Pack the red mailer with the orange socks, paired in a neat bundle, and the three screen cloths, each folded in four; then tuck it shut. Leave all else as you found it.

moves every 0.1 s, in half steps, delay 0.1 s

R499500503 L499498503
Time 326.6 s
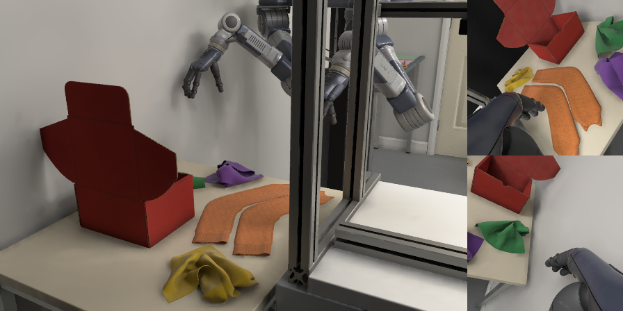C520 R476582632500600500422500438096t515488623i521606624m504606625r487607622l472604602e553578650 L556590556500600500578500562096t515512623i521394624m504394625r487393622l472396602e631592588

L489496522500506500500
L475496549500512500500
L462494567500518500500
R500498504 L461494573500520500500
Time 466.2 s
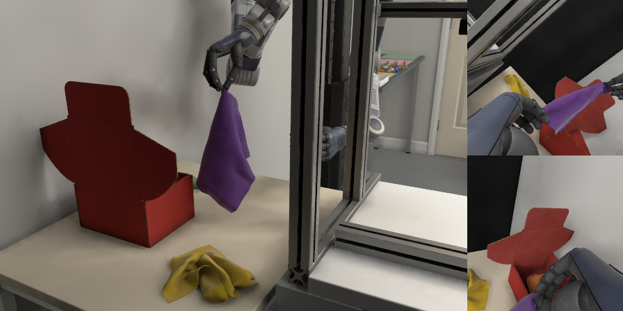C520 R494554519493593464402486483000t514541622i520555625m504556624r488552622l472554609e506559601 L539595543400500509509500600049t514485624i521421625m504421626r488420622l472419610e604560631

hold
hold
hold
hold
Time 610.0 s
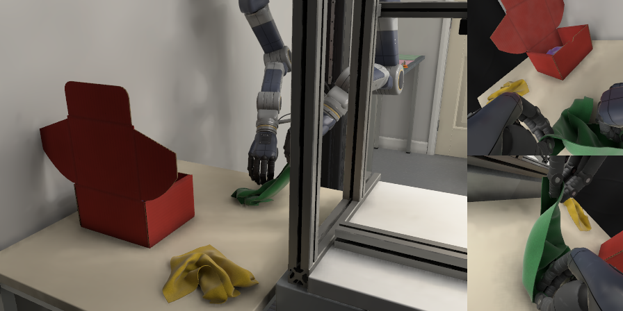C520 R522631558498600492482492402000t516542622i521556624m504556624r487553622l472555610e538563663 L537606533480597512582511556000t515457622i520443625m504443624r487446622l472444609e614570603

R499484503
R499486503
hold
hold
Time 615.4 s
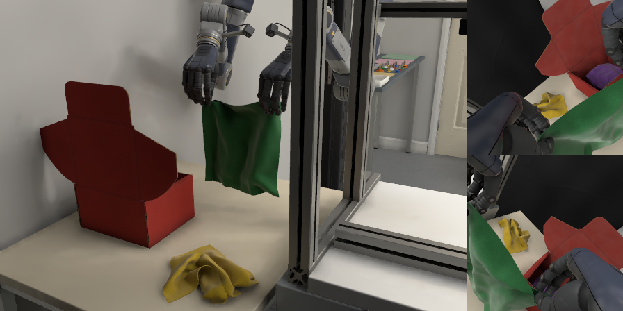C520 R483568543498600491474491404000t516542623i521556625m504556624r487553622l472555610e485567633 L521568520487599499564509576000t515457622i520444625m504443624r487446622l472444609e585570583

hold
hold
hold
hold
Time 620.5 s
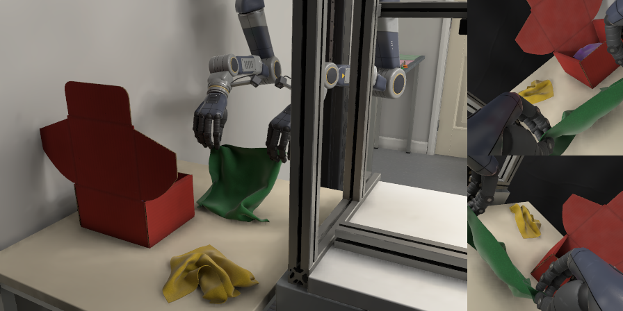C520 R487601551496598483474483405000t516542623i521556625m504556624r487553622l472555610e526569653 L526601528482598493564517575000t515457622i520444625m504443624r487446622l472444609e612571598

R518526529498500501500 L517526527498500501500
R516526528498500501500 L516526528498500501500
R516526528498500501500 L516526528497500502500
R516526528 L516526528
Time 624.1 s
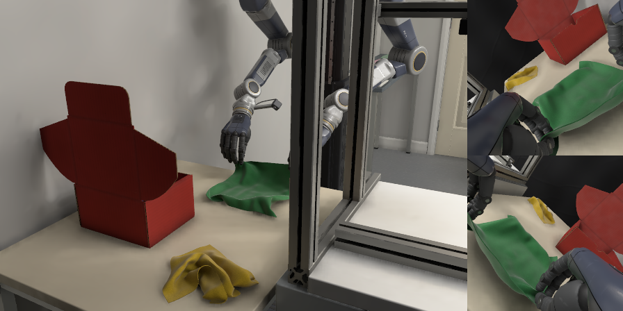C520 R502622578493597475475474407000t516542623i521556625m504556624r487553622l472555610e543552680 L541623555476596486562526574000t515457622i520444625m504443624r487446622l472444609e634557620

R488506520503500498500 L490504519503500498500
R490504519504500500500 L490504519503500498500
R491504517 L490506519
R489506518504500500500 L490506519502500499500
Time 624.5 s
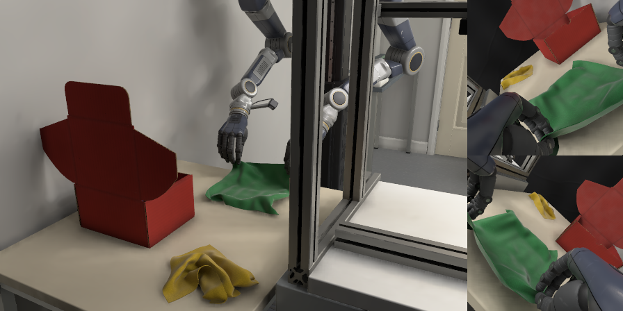C520 R500624583494597478475477406000t516542623i521556625m504556624r487553622l472555610e541552682 L539624559478597488563523575000t515457622i520444625m504443624r487446622l472444609e632557621

R490506519 L490504519503500498500
R487502521503502498500 L487502521503500498500
R485502522503504498500 L485502522503500498500
R483502523504504500500e505494504 L483502523503500496500
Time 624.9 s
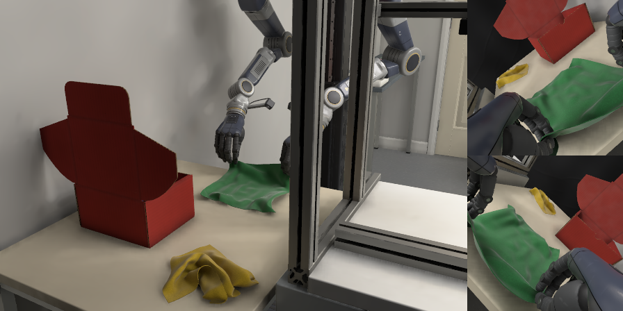C520 R498625587495598480474480406000t516542623i521556625m504556624r487553622l472555610e540551684 L536625564480597490563521575000t515457622i520444625m504443624r487446622l472444609e630557623

R485500522504502500500e505494504 L482500521503500496500
R485500522503502498500e501494506 L483500523503500498500
R483500523503504498500e499496507 L483500523503500498500
R483500523504504500500e499496507 L483500523503500498500
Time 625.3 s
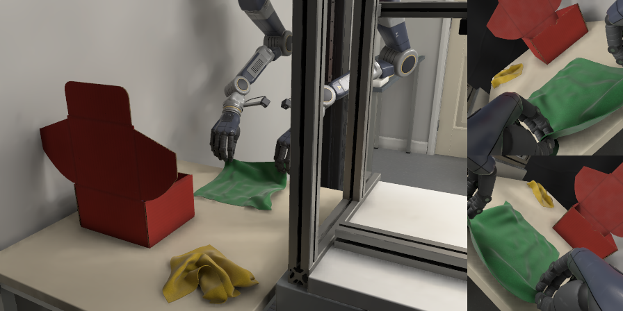C520 R494625592495598483472483406000t516542623i521556625m504556624r487553622l472555610e540550686 L533625569482598492563518576000t515457622i520444625m504443624r487446622l472444609e628558623

R483500523504504500500e499496507 L485500522503500498500
R483502523e498496505 L483500523503500498500
R485502522503502498500e498496505 L483500523503500496500
R483500523504504500500 L482502521503500496500
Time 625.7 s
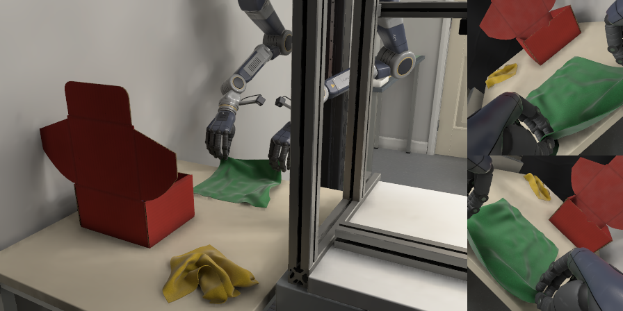C520 R490625597495599486469485406000t516542623i521556625m504556624r487553622l472555610e540549687 L529625574483598495563515576000t515457622i520444625m504443624r487446622l472444609e626559623

R482500521504504500500 L483502523503502498500e493508488
R485502522503504498500 L483500523503500498500
R486500520503502498500 L484500520503500498500
R491500512 L491500512
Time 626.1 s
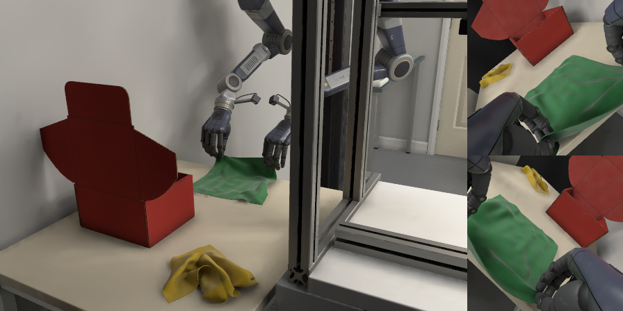C520 R487625602496599489466488407000t516542623i521556625m504556624r487553622l472555610e539548689 L525626579486599497564512576000t515457622i520444625m504443624r487446622l472444609e624561622

R496500505
hold
hold
hold
hold
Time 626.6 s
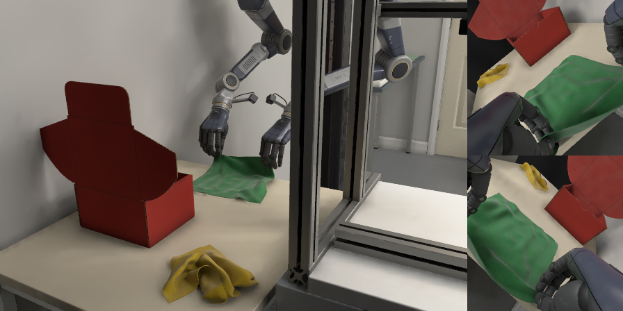C520 R485625604497599490466489406000t516542623i521556625m504556624r487553622l472555610e538548689 L524626580486599498564511576000t515457622i520444625m504443624r487446622l472444609e623561621

hold
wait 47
R497482483 L497484483500508500500
R493466467 L493466467500516500500
R491458459 L493460458500518500500
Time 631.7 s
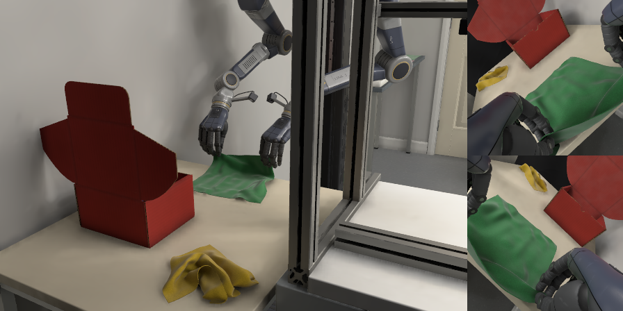C520 R485623601497599490466489406000t516542623i521556625m504556624r487553622l472555610e539549688 L524623578486599498567511574000t515457622i520444625m504443624r487446622l472444609e623562620

R491460459500498500500 L493460458500518500500
R492460461 L491460459500520500500
R492460461500498500500 L490460462500520500500
R490460462 L490460462500520500500
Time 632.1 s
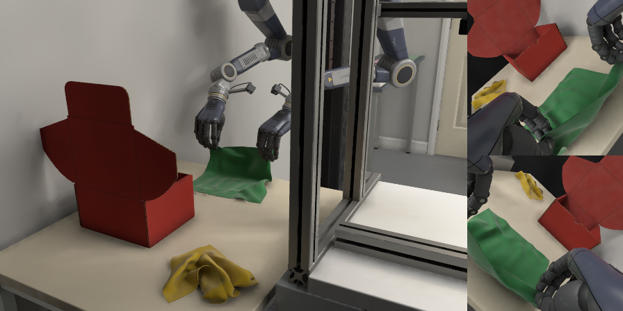C520 R483614593497599490467489406000t516542623i521556625m504556624r487553622l472555610e540553681 L522615569486599500577511563000t515457622i520444625m504443624r487446622l472444609e623564613

R490458462500498500500 L490460462500520500500
R490458462 L492458461500518500500
R493460463 L492458461500518500500
R493460463500498500500 L490460462500520500500
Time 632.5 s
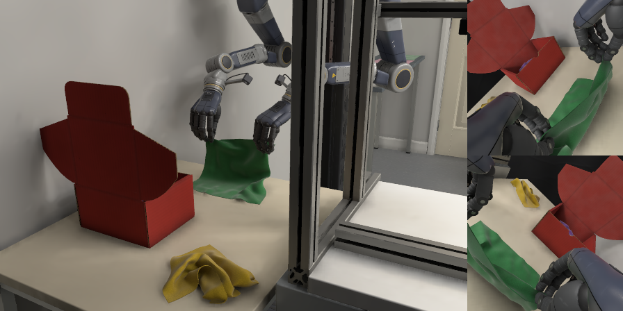C520 R480605584497599490468489406000t516542623i521556625m504556624r487553622l472555610e537558675 L520606561486599502585511552000t515457622i520444625m504443624r487446622l472444609e620567607

R490460462 L490460462500520500500
R492460461 L492462461500518500500
R494462460500498500500 L494464460500518500500
R495464462 L495464459500518500500
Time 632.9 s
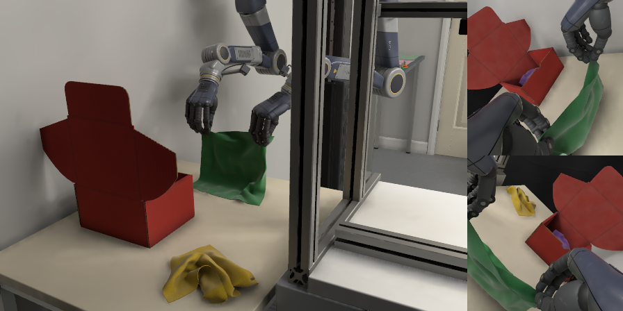C520 R479597575497599490469490405000t516542623i521556625m504556624r487553622l472555610e531564668 L517597552487599504592511539000t515457622i520444625m504443624r487446622l472444609e612570601

R495464462500498500500 L495464459500520500500
R494464460500498500500 L494464460500520500500
R494464460 L494462460502518499500
R495464462500498500500 L495464462501518497500
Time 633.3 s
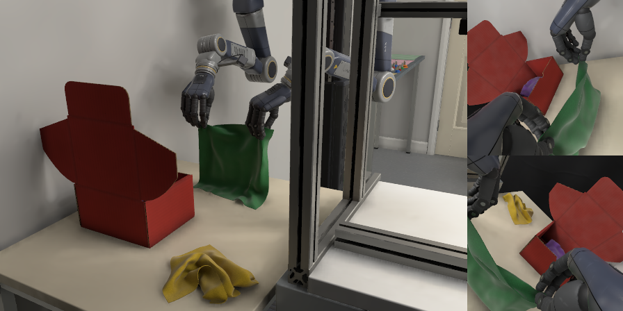C520 R477589566497600491471490405000t516542623i521556625m504556624r487553622l472555610e522569659 L516590543488599506596511525000t515457622i520444625m504443624r487446622l472444609e602572592

R496462461 L495464462499518498500
R495462462500498500500 L495464462500518500500
R495462462 L495462459500518500500
R495464462500498500500 L495462459500520500500
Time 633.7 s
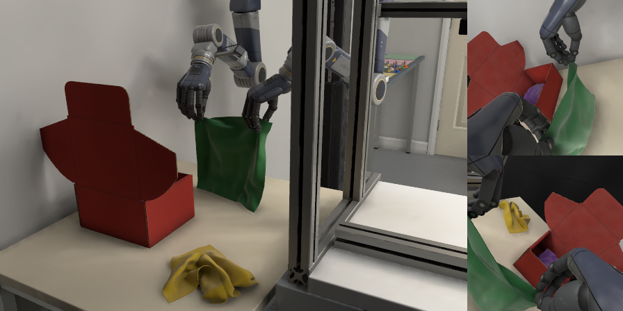C520 R476581558497600491472490405000t516542623i521556625m504556624r487553622l472555610e513572649 L515582534490599508599510511000t515457622i520444625m504443624r487446622l472444609e593571581

R495464462 L494464460500520500500
R495462462500498500500 L495464462500518500500
R495462462 L495462462500518500500
R495462462500498500500 L495462462500518500500
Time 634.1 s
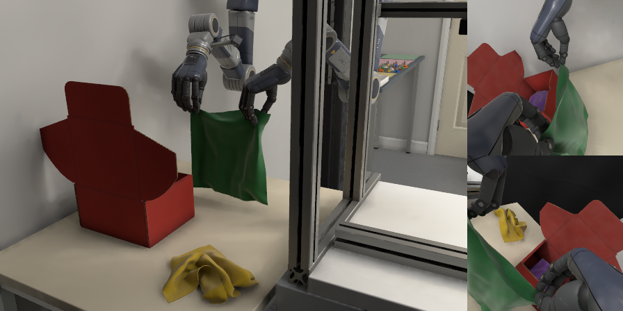C520 R474573549497600491473491404000t516542623i521556625m504556624r487553622l472555610e504572638 L513574525491599509599509496000t515457622i520444625m504443624r487446622l472444609e585567568

R494466464 L496466464500518500500
R497478479 L497478479
hold
hold
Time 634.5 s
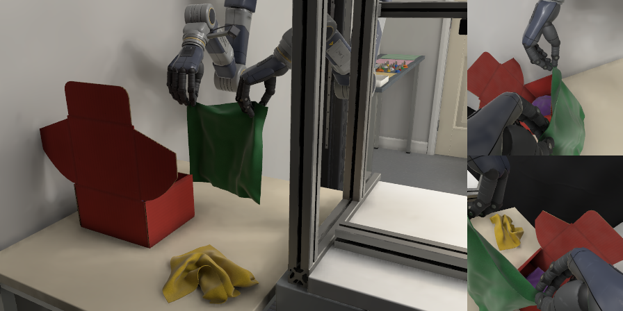C520 R473568542498600492474491404000t516542623i521556625m504556624r487553622l472555610e497569628 L512568519492599510599509486000t515457622i520444625m504443624r487446622l472444609e580562558

hold
hold
R500500500
L502500499
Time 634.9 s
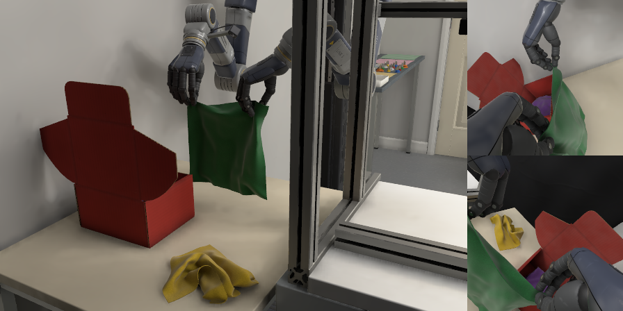C520 R473568543497600491474491404000t516542623i521556625m504556624r487553622l472555610e497570628 L512568519492599510599509487000t515457622i520444625m504443624r487446622l472444609e580562558

hold
hold
hold
hold
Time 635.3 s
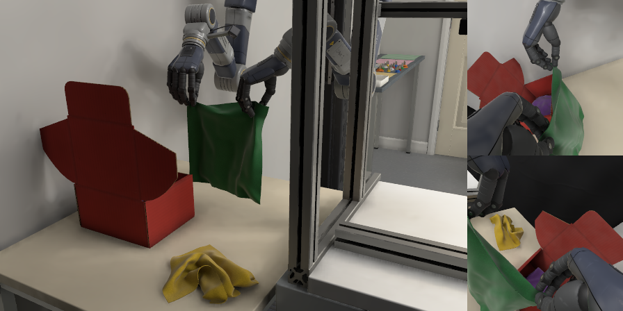C520 R473568542497600491474491404000t516542623i521556625m504556624r487553622l472555610e497569628 L512568519492599510599509487000t515457622i520444625m504443624r487446622l472444609e580562558

hold
hold
hold
hold
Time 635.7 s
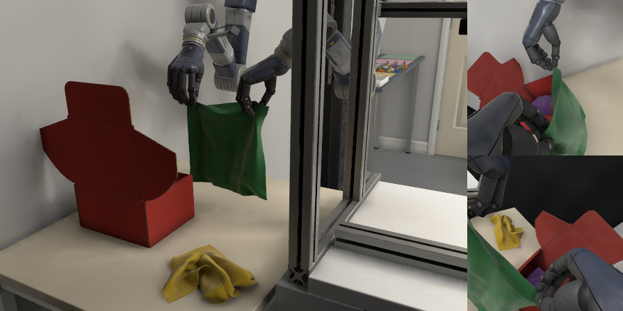C520 R473568542498600491474491404000t516542623i521556625m504556624r487553622l472555610e497570628 L512568519492599510599509487000t515457622i520444625m504443624r487446622l472444609e580562558

hold
hold
hold
hold
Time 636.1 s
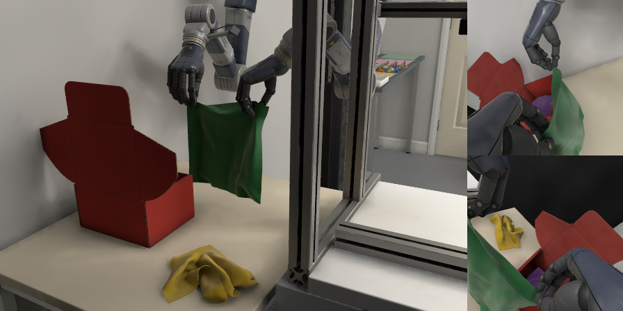C520 R473568542498600491474491404000t516542623i521556625m504556624r487553622l472555610e497570628 L512568519492599510599509487000t515457622i520444625m504443624r487446622l472444609e580562558

hold
hold
hold
hold
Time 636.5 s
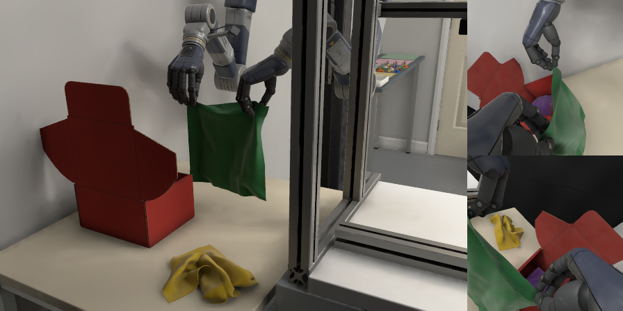C520 R473568542498600491474491404000t516542623i521556625m504556624r487553622l472555610e497570628 L512568519492599510599509487000t515457622i520444625m504443624r487446622l472444609e580562558

hold
hold
hold
hold
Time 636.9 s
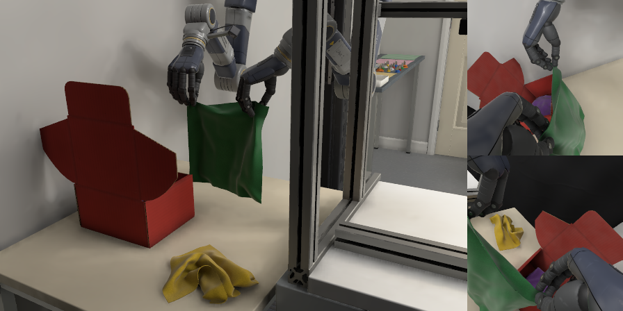C520 R473568542497600491474491404000t516542623i521556625m504556624r487553622l472555610e497570628 L512568519492599510599509487000t515457622i520444625m504443624r487446622l472444609e580562558

hold
hold
hold
hold
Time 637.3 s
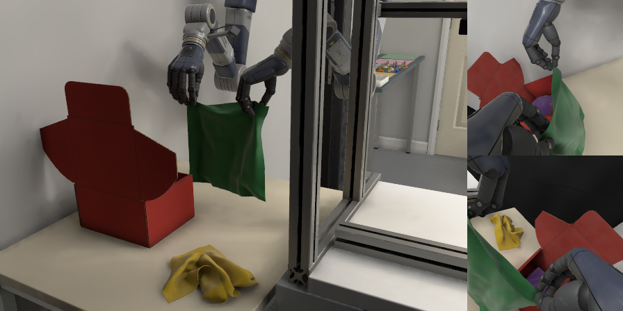C520 R473568542497600491474491404000t516542623i521556625m504556624r487553622l472555610e497570628 L512568519492599510599509487000t515457622i520444625m504443624r487446622l472444609e580562558

hold
hold
hold
hold
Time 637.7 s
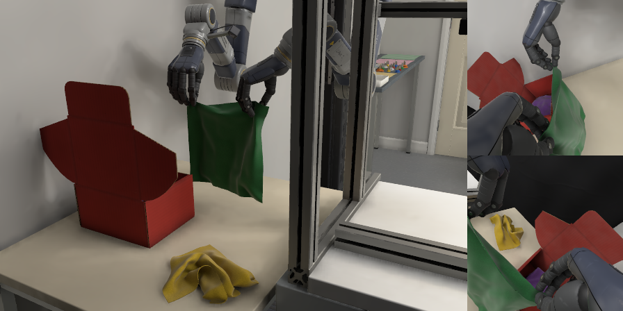C520 R473568542497600491474491404000t516542623i521556625m504556624r487553622l472555610e497570628 L512568519492599510599509487000t515457622i520444625m504443624r487446622l472444609e580562558

hold
hold
hold
hold
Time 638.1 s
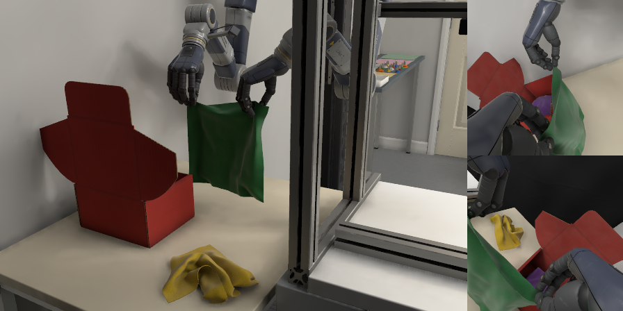C520 R473568542497600491474491404000t516542623i521556625m504556624r487553622l472555610e497570628 L512568519492599510599509487000t515457622i520444625m504443624r487446622l472444609e580562558

hold
hold
hold
hold
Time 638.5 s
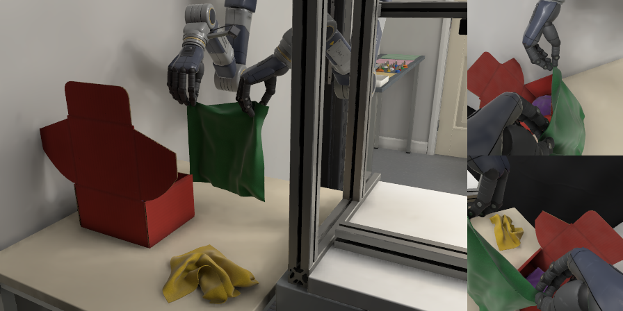C520 R473568542497600491474491404000t516542623i521556625m504556624r487553622l472555610e497570628 L512568519492599510599509487000t515457622i520444625m504443624r487446622l472444609e580562558

hold
hold
hold
hold
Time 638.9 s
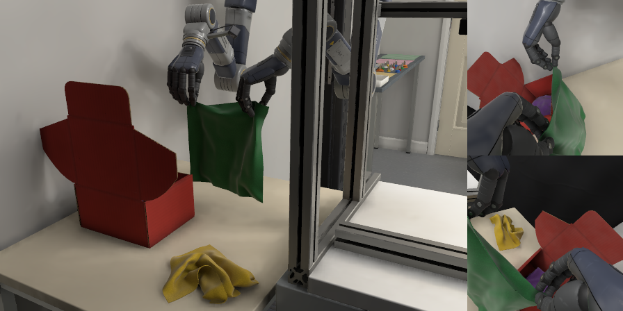C520 R473568542497600491474491404000t516542623i521556625m504556624r487553622l472555610e497570628 L512568519492599510599509487000t515457622i520444625m504443624r487446622l472444609e580562558

hold
hold
hold
hold
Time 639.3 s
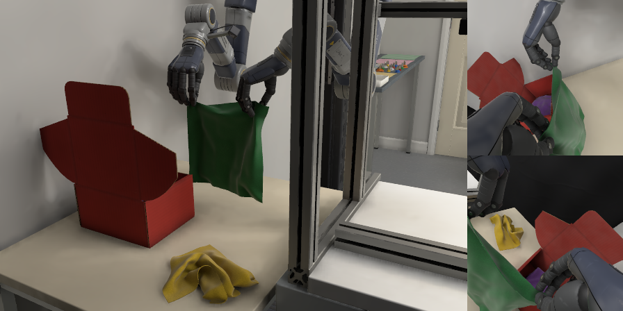C520 R473568542497600491474491404000t516542623i521556625m504556624r487553622l472555610e497570628 L512568519492599510599509487000t515457622i520444625m504443624r487446622l472444609e580562558

hold
hold
hold
hold
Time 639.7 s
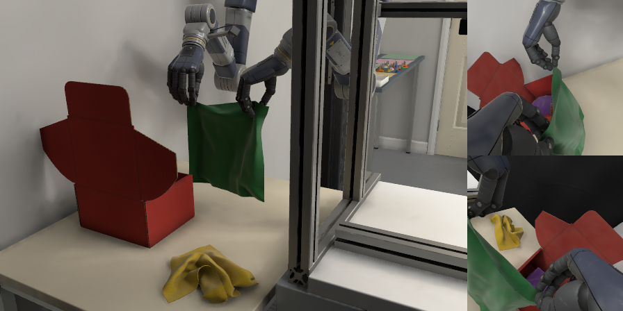C520 R473568542497600491474491404000t516542623i521556625m504556624r487553622l472555610e497570628 L512568519492599510599509487000t515457622i520444625m504443624r487446622l472444609e580562558

hold
hold
hold
hold
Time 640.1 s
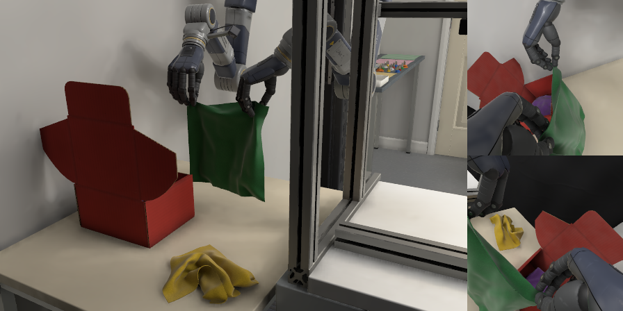C520 R473568542497600491474491404000t516542623i521556625m504556624r487553622l472555610e497570628 L512568519492599510599509487000t515457622i520444625m504443624r487446622l472444609e580562558

hold
hold
hold
hold
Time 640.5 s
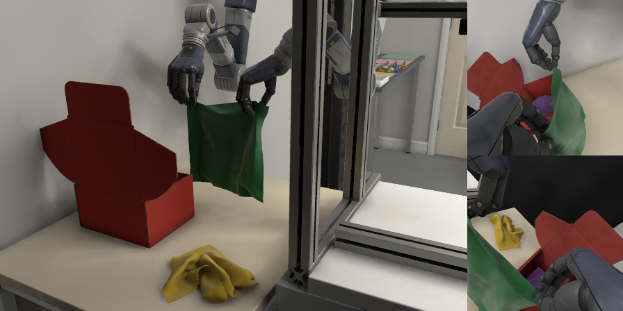C520 R473568542497600491474491404000t516542623i521556625m504556624r487553622l472555610e497570628 L512568519492599510599509487000t515457622i520444625m504443624r487446622l472444609e580562558

hold
hold
hold
hold
hold
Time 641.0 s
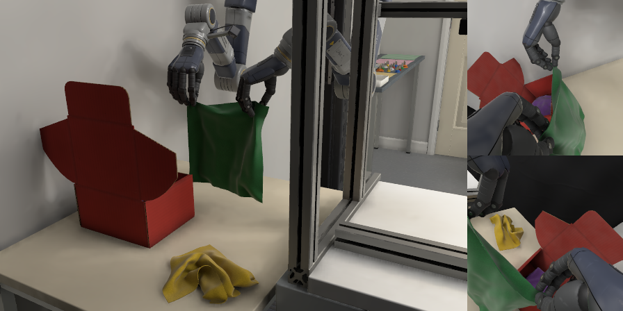C520 R473568542497600491474491404000t516542623i521556625m504556624r487553622l472555610e497570628 L512568519492599510599509487000t515457622i520444625m504443624r487446622l472444609e580562558

hold
hold
hold
hold
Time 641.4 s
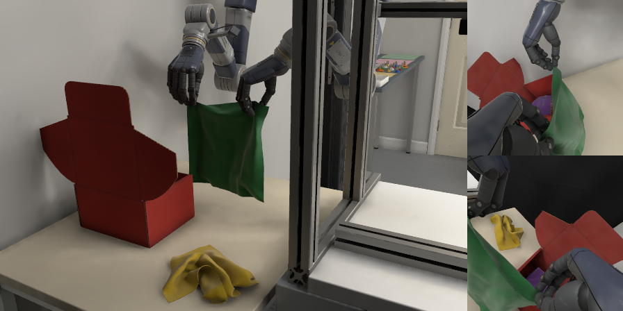C520 R473568542497600491474491404000t516542623i521556625m504556624r487553622l472555610e497570628 L512568519492599510599509487000t515457622i520444625m504443624r487446622l472444609e580562558

hold
hold
hold
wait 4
R500500491 L500500491
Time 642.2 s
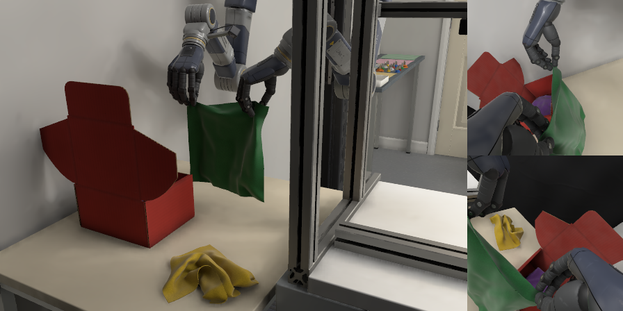C520 R473568542497600491474491404000t516542623i521556625m504556624r487553622l472555610e497570628 L512568519492599510599509487000t515457622i520444625m504443624r487446622l472444609e580562558

R498502480 L498502480
R498504476 L498504476
R499504478 L500504475
R499502478 L499502478
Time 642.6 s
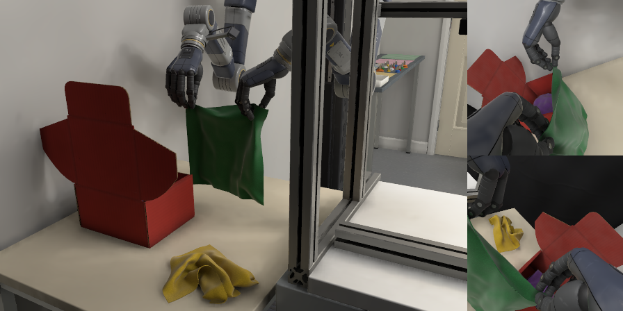C520 R473569538498600492474491404000t516542623i521556625m504556624r487553622l472555610e496569626 L512569515492599510599509487000t515457622i520444625m504443624r487446622l472444609e579561556

R499500478 L500502479
R497502479 L499502478
R498504480 L499502478
R498506488 L498506488
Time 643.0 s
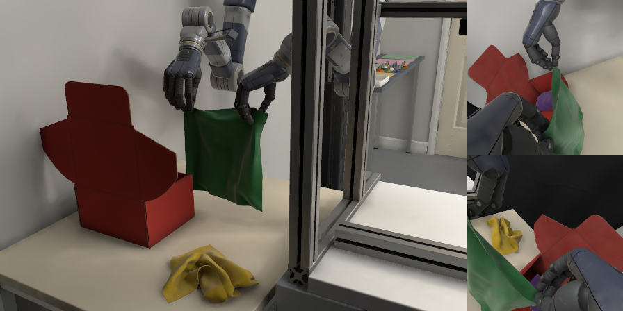C520 R472570533498600492474491404000t516542623i521556625m504556624r487553622l472555610e494568623 L511570509492599510599509487000t515457622i520444625m504443624r487446622l472444609e578559553

R497510495 L498508497
R496510500498500501500 L498510501
R497510502 L497510502499500503500
R497510502497500499500 L497510502
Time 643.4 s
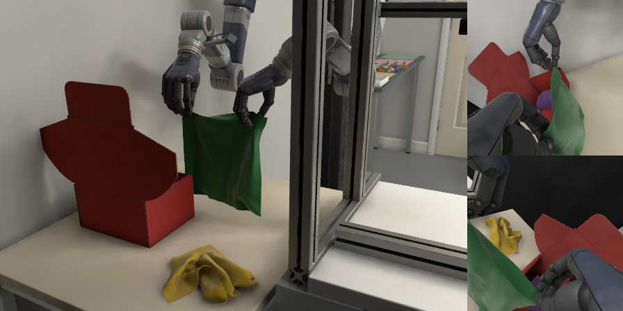C520 R471572531497600491474490404000t516542623i521556625m504556624r487553622l472555610e494568622 L511572508492599510599509487000t515457622i520444625m504443624r487446622l472444609e578558552

R497512504 L497512502
R498514508498500501500 L498514508
R500516516 L500518516501502502500
R500518521498500501500 L500518521
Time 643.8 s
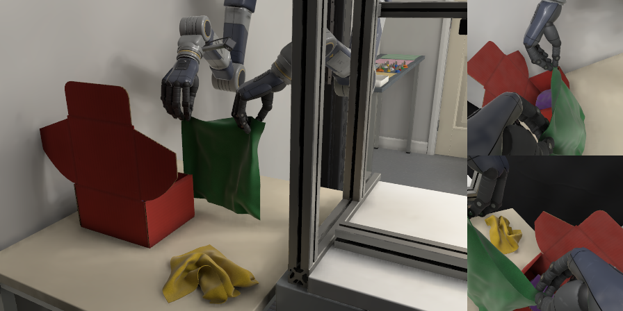C520 R470575532497599490474489404000t516542623i521556625m504556624r487553622l472555610e495568625 L510575509491599510599511487000t515457622i520444625m504443624r487446622l472444609e578559554

R500518521 L500516521499500503500
R499518519498500501500 L499518519
R499518519 L499518519
R499518519 L499518519
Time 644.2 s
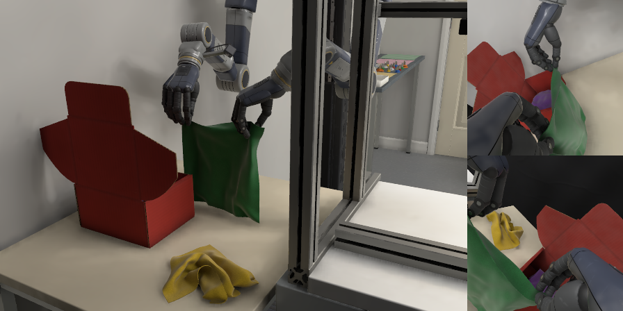C520 R470579536497599489474488404000t516542623i521556625m504556624r487553622l472555610e498570630 L509580512489599510598512486000t515457622i520444625m504443624r487446622l472444609e580562557

R500518521 L500518521501500502500
R505522525 L505522525501498502500
R507524528498500501500 L509524527
R509524532 L510524531500498500500
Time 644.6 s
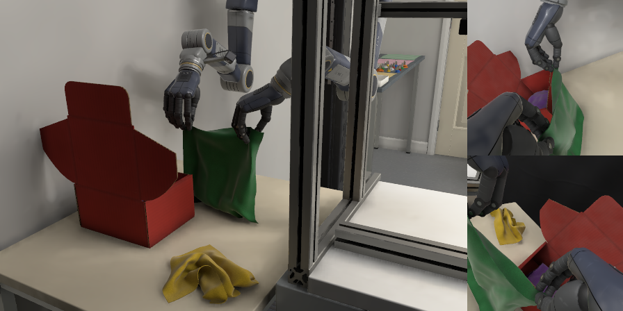C520 R470584541497599489474488404000t516542623i521556625m504556624r487553622l472555610e502571635 L509584517489599511598513487000t515457622i520444625m504443624r487446622l472444609e582564562

R510524531 L509524532500498500500
R510526531 L509524532500498500500
R508526530 L509526532500498500500
R508524530 L508526530
